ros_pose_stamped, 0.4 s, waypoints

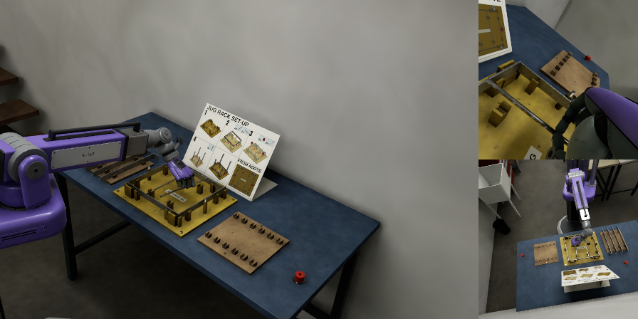R 631 106 64, 6 2 -100, 39 -92 0, 0, tips 18 39 104, 20 53 103, 7 33 70, -8 29 65, -17 31 57. Base. Camera -5 -1280 1105, 46 73 -50, 87 -49 9
pose: {position: {x: 0.6310, y: 0.1065, z: 0.0636}, orientation: {x: -0.979, y: -0.200, z: -0.033, w: 0.005}}
gripper: {position: 0.0000}
thumb: {thumb_x: 0.0179, thumb_y: 0.0390, thumb_z: 0.1037}
index: {index_x: 0.0197, index_y: 0.0528, index_z: 0.1026}
middle: {middle_x: 0.0072, middle_y: 0.0326, middle_z: 0.0698}
ring: {ring_x: -0.0077, ring_y: 0.0286, ring_z: 0.0647}
little: {little_x: -0.0172, little_y: 0.0306, little_z: 0.0570}
base: {forward: 0.0000, left: 0.0000, turn_left: 0.000}

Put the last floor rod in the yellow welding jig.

pose: {position: {x: 0.6312, y: 0.1053, z: 0.0570}, orientation: {x: -0.975, y: -0.217, z: -0.054, w: 0.013}}
thumb: {thumb_x: 0.0189, thumb_y: 0.0484, thumb_z: 0.0981}
index: {index_x: 0.0221, index_y: 0.0439, index_z: 0.0957}
middle: {middle_x: 0.0071, middle_y: 0.0323, middle_z: 0.0703}
ring: {ring_x: -0.0079, ring_y: 0.0288, ring_z: 0.0637}
little: {little_x: -0.0167, little_y: 0.0306, little_z: 0.0575}
base: {forward: -0.0001, left: 0.0000, turn_left: 0.000}
